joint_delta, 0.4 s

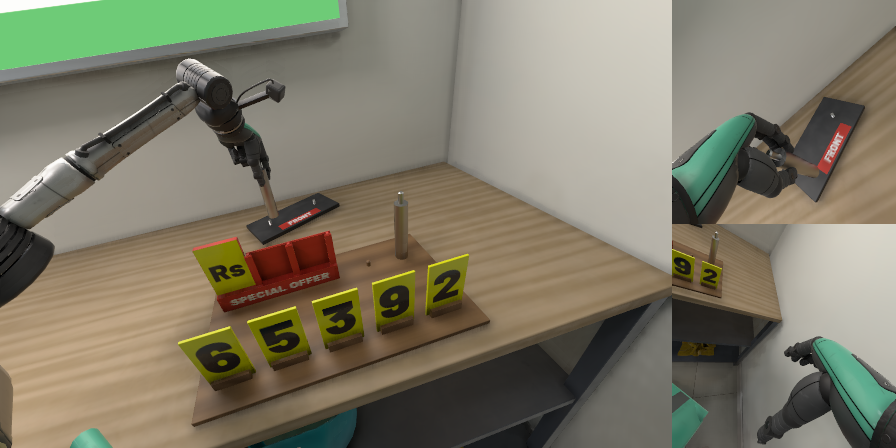R joints 102 117 -16 136 133 -96 27, 249 -291 274, 0 0 -100, 99 17 0, 96, tips 15 -12 123, 21 106 124, 4 106 125, -13 107 122, -28 104 102. L joints 125 73 -89 88 67 -85 48, 597 486 156, 0 -1 -100, -81 -59 1, 17, tips 15 -30 124, 24 -62 125, 6 -62 125, -10 -43 56, -22 -42 51. Torso joints 126. Base. Head 30 18. Camera 212 47 357, 70 48 -53, 48 -87 -14

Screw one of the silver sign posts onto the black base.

R502501499500500500499500 L480493501441476515502485t502481494i498510497m500508496r500500500l500500500 B500500500
